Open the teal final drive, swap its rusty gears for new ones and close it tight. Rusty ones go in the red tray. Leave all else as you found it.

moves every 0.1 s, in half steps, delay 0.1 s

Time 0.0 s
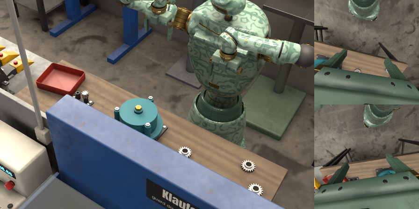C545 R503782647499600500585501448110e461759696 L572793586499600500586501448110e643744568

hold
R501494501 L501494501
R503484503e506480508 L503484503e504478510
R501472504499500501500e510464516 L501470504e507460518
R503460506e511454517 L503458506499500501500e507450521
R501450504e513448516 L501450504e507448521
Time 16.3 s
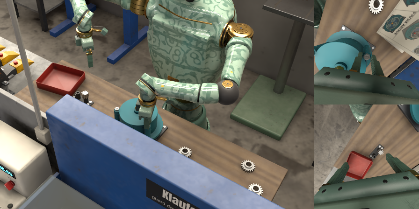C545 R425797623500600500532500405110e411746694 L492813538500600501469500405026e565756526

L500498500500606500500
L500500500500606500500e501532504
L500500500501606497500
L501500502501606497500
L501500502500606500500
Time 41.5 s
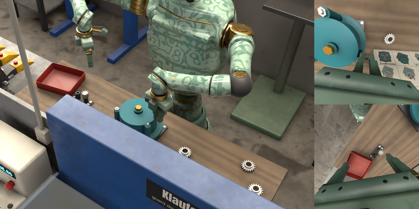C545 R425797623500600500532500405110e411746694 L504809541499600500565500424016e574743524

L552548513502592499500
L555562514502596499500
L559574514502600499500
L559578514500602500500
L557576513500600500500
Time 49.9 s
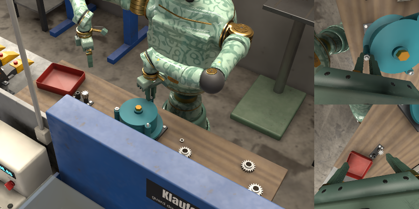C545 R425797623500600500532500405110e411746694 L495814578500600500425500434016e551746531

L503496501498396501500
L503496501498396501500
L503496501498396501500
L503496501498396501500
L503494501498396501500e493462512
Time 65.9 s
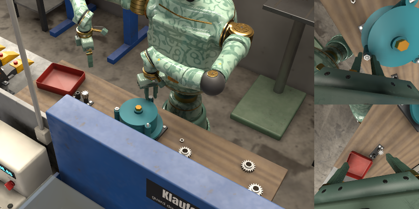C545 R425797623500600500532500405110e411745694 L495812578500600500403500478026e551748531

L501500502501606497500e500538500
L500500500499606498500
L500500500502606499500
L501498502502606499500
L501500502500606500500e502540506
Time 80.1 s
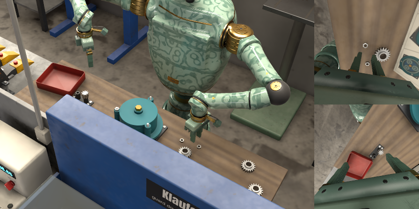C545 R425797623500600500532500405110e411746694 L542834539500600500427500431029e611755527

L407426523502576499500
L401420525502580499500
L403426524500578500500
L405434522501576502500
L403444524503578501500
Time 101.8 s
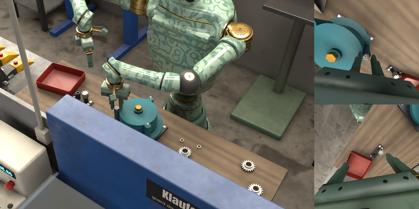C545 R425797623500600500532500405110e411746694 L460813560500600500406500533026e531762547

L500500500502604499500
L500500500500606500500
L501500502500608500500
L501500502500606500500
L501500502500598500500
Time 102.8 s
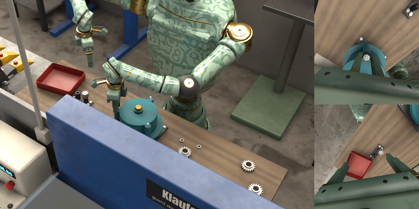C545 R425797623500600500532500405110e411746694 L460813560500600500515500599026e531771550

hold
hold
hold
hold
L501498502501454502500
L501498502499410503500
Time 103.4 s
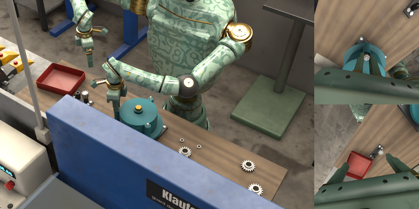C545 R425797623500600500532500405110e411746694 L460813560500600500515500599016e531770550

L501498502498394501500
L501498502498394501500
L501498502498394501500
L501498502498394501500
L501498502498394501500
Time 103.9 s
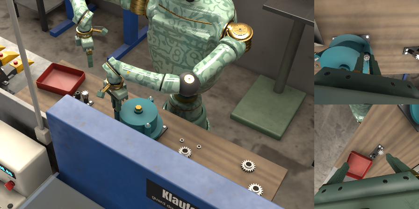C545 R425797623500600500532500405110e411746694 L460813560500600500429500570016e531765548

L501498502499394503500
L499498503499394503500
L499498503498394501500
L499498503498394501500
L499498503498394501500
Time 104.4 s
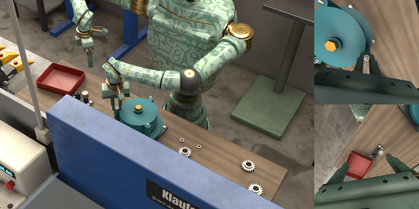C545 R425797623500600500532500405110e411746694 L460813560500600500403500478016e531758546

L499498503499394503500
L499498503499394503500
L499498503498394501500
L499498503498394501500
L498498501498394501500
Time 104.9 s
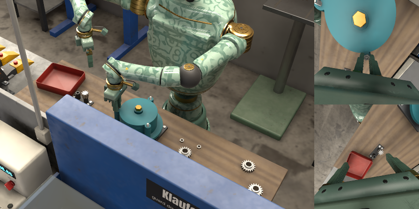C545 R425797623500600500532500405110e411746694 L460813560501600500467500406016e531752546

L498498501498394501500
L498498501497394502500
L498498501497394502500
L500496500498394501500
L500496500498394501500
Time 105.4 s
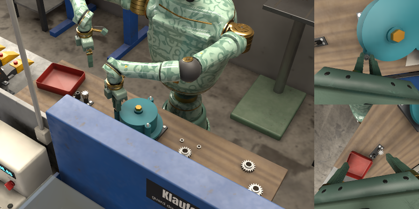C545 R425797623500600500532500405110e411746694 L460813560500600500562500422016e530745546

L500496500498394501500
L500496500498394501500
L500496500497394499500
L500496500497402499510
L500496500498440501500
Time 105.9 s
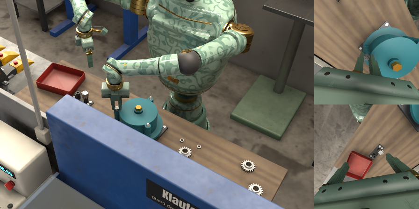C545 R425797623500600500532500405110e411746694 L460813560500600501599500511016e529738548

L502498499498480501500
hold
L500500500500508500500
L501500502500544500500
L501498502500584500500
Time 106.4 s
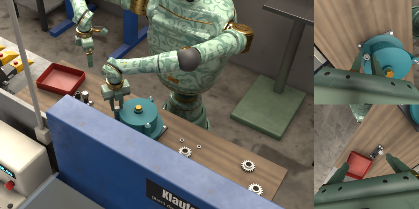C545 R425797623500600500532500405110e411746694 L460813560500600500594500535026e529736549

L502500499499604498500
L502500499501606497500e503526493
L500500500502606499500
L501500502502606499500
L501500502500606500500
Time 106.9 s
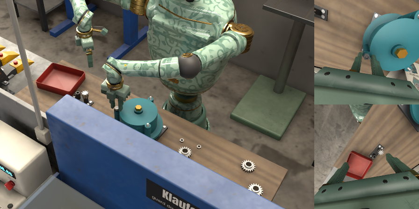C545 R425797623500600500532500405110e411746694 L460812560500600500585500447026e530743547

L501500502500606500500
L500500500502606499500
L500500500502606499500
L500500500500606500500
L503500501500606500500e502518499
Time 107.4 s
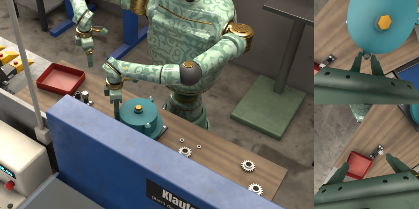C545 R425797623500600500532500405110e411746694 L460812560500600501501501400026e531751545

L503500501501606497500
L500498500501606497500
L498500501500606500500
L501500502500606500500
L503500501502606499500
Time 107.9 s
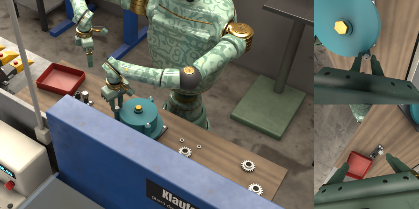C545 R425797623500600500532500405110e411746694 L460812560500600500416500446026e531757546

L500500500502606499500
L498500501500604500500
L501498502500606500500
L501500502502606499500
L500500500502606499500
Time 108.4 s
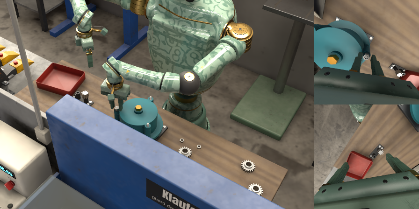C545 R425797623500600500532500405110e411746694 L460812560500600500409500542026e531763547

L500500500500606500500
L501498502500606500500
L501498502500606500500
L500500500500598500500
L500500500499560498500
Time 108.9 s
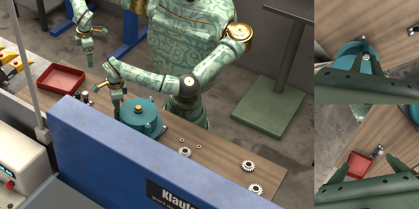C545 R425797623500600500532500405110e411746694 L460812560500600500487500599026e531769549

L500500500499522498500
L500498500500504500500
L501498502500498500474
L503500501500498500500
hold
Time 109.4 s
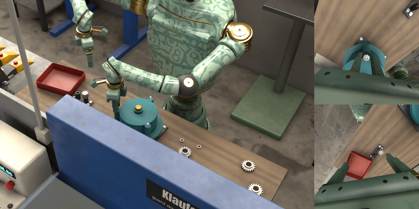C545 R425797623500600500532500405110e411746694 L460812560500600500514500599024e530770550

hold
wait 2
L501500502500456500500
L501500502499414503500
L501500502499398503500
L501500502498396501500
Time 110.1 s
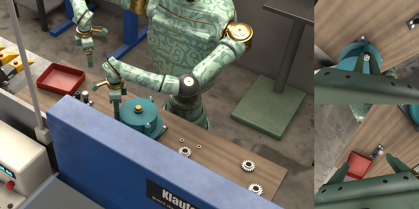C545 R425797623500600500532500405110e411746694 L460812560500600500482500598016e531768549

L501500502500396500500
L501500502500396500500
L501500502498396501500
L501500502498396501500
L501498502498398501500
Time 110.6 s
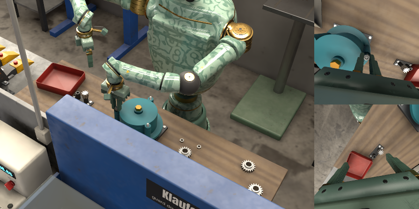C545 R425797623500600500532500405110e411746694 L460812560500600500408500539016e531762547

L499498503498398501500
L499498503498396501500
L499498503498396501500
L499498503499396503500
L499498503499396503500
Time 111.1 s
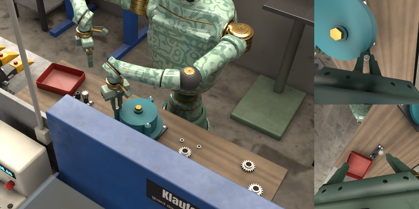C545 R425797623500600500532500405110e411746694 L460812560501600500416500446016e531756546

L499498503498396501500
L499498503498396501500
L498498501499396503500
L498498501499398503500
L498498501498398501500
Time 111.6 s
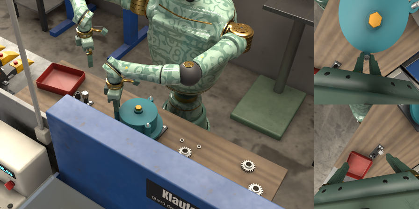C545 R425797623500600500532500405110e411746694 L460812560501600500499500400016e531749546

L498498501498396501500
L498498501497396502500
L498498501497396502500
L500498500498396501500
L500498500498404501500
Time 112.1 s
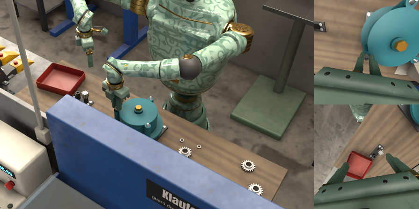C545 R425797623500600500532500405110e411746694 L460812560500600500583500444016e530742547

L500494500498440501500
L500492500
L500494500
hold
hold
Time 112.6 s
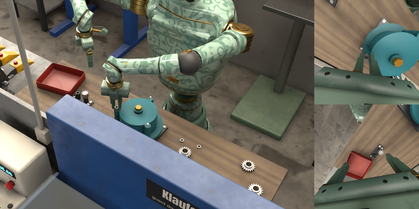C545 R425797623500600500532500405110e411746694 L460811560500600500599500487016e530739548

L504480499
L508464497500504500500
L519464492500512500500
L534472490502520499500
L548484482502528499500
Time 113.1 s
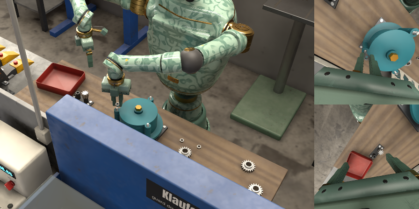C545 R425797623500600500532500405110e411746694 L462806559500600500598500482016e532735546

L564494477502536499500
L586500467499550498500
L604502462501560497500
L608506460502562499500
L604512462502562499500
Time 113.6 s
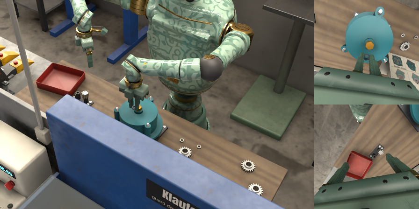C545 R425797623500600500532500405110e411746694 L481804552499600500584500445016e551734533

L602522462501560497500
L600532463501560497500
L602546461501560497500
L606558461501562497500
L604566462501560497500
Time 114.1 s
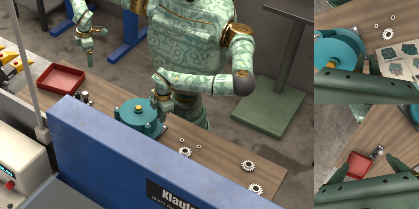C545 R425797623500600500532500405110e411746694 L509811541499600500540500408016e579743524

L600570463501560497500
L598570464500560500500
L597568465500558500500
L586560470500550500500
L570548475500540500500
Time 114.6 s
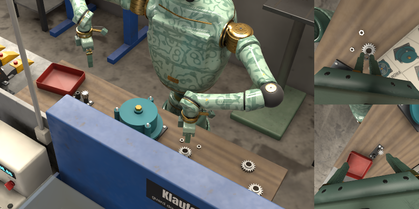C545 R425797623500600500532500405110e411746694 L536830530500600500485500401016e608758527

L548538482499530498500
L530534487499520498500
L517536493500510500500
L509538496500504500500
L504536499
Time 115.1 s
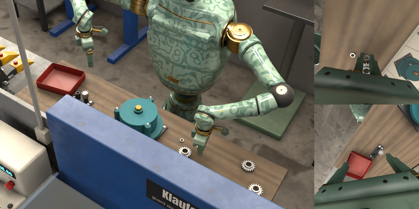C545 R425797623500600500532500405110e411746694 L549842525500600500460500408016e617763531

L500532500500500500513
L500518500
hold
hold
hold
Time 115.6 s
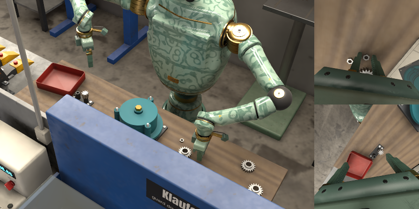C545 R425797623500600500532500405110e411746694 L549848525500600500460500408029e616766531

hold
R519502478500498500495 L500472500
R541504454500496500485 L503442498
R564506426498492501500 L513422491
R581510408498488501490 L523408487
R590510400500488500500e492484354 L531390482
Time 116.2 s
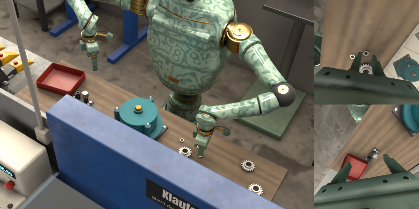C545 R433798613500600500535500406095e407744681 L550837524500600500460500408029e620761532

R591510399500488500489e507484351 L536378478
R591510399499488498500e522494356 L536378478
R591510399499488498490e535502361 L533384481
R593510398497488499500e547508368 L526408485
R593510398497488499490 L518438488
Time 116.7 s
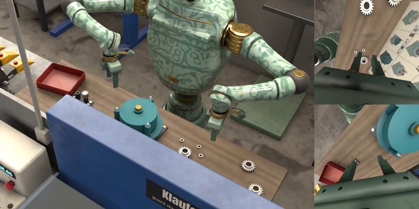C545 R457802586500600501546501411064e411741641 L559806518500600499460499408029e630749537

R590510400497488499500 L512468492
R584510406497488499496 L503488498501500502500
R566508425497490499500
R545504449497492499500
R521502474
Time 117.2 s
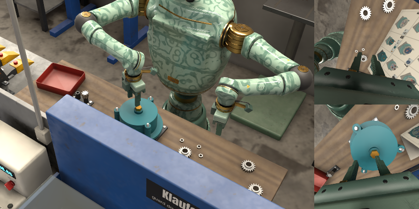C545 R480805561500600501555501416050e429743612 L562797516499600500460500408029e632746538

R504500492
hold
R498498501500500500500
hold
R500502500
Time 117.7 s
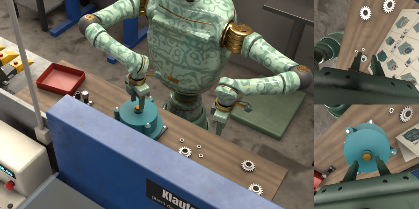C545 R483805557500600500556500417050e432743609 L562797517500600500460500408029e632746538

R503518501
R507536503
R506542501
R501538502
R498522501
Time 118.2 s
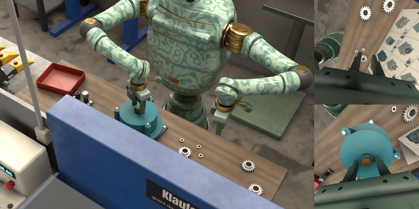C545 R484812558500600500556500417050e433747608 L562797517500600500460500408029e632746538

hold
hold
R500500500500500500460
R500500500500500500460
R501498502500500500460
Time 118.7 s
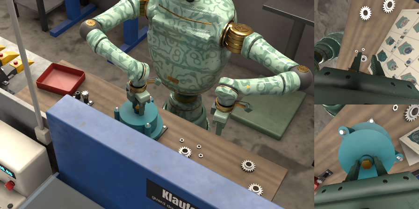C545 R484814557500600500556500417035e433749608 L562797517500600500460500408029e632746538

hold
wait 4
R501474502
R499452503
R498438501e498470504
R492444503
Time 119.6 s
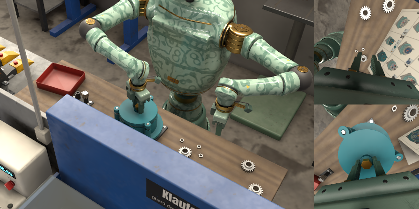C545 R483811558500600500556500417035e433746608 L562797516500600500460500408029e632746538

R478448503
R465462502
R449480503
R431492505
R406492507
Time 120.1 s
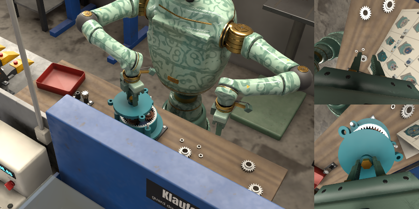C545 R476801558500600500557500418035e429741613 L562797516500600500460500408029e632746538

R386492509
R376494508
R378494508
R389498506
R403506506
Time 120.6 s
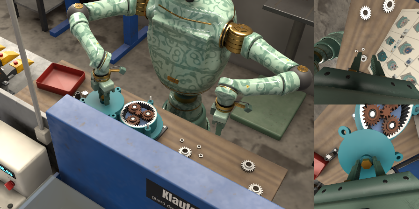C545 R445802559500600500557500418035e418740626 L561797516500600500460500408029e632746538

R422526506
R434548505
R442572503
R446586502
R453586505
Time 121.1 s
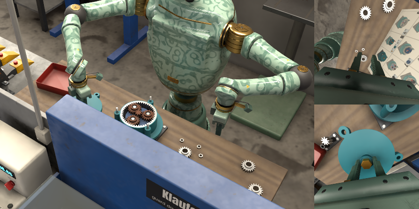C545 R423815560500600500556500417035e415746631 L562797516500600500460500408029e632746538

R460574505
R473560503
R486552500
R497546499
R503540501
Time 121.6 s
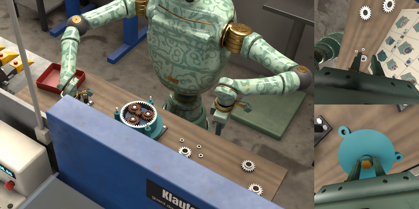C545 R413837561500600500556500417035e416759630 L561797516500600500460500408029e632746538

R503528501
R503522501500500500513
R503508501
R504506502500500500500
R502504503
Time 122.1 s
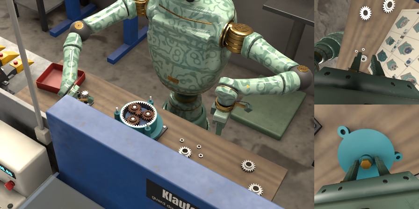C545 R413845561500600500556500417048e418763628 L562797517500600500460500408029e632746538

hold
hold
R502480503
R504456502
R507446503500506500500
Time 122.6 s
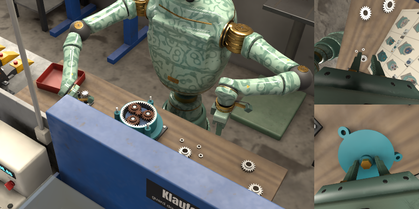C545 R413844561500600500556500417048e418762628 L562797517500600500460500408029e632746538

R517450503500512500500e491480511
R529456505500520500500
R544462505500532500500
R567456506502550499500
R588446509501564497500
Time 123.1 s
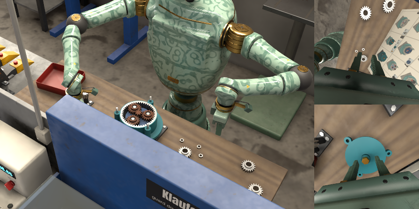C545 R419831562499600500542500409048e415756631 L562797517500600500460500408029e632746538

R602438509500574500500
R610436511500582500500
R610438511502582499500
R606444509501578497500
R606458509501578497500
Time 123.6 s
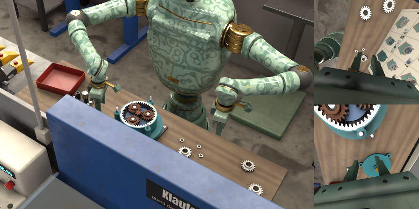C545 R446814564499600500474500403048e416751629 L562797517500600500460500408029e632746538

R606472509502578499500e529514457
R599486509500572500500e530524458
R585496509500564500500
R559502506500546500500
R535506503500528500500
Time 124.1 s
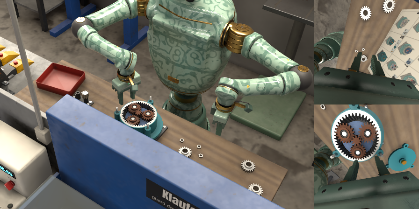C545 R473808566499600500418500442048e423754618 L562797517500600500460500408029e632746538

R521514503502514499500
R511518502499508498500
R504512502
hold
hold
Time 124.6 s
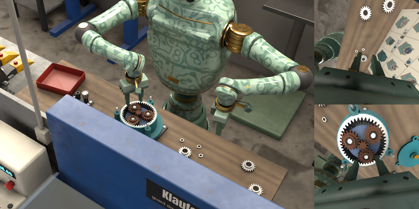C545 R479811567500600499411500455048e426758616 L562797517500600500460500408029e632746538

hold
R500514500
R499530498
R497534499
R500528500
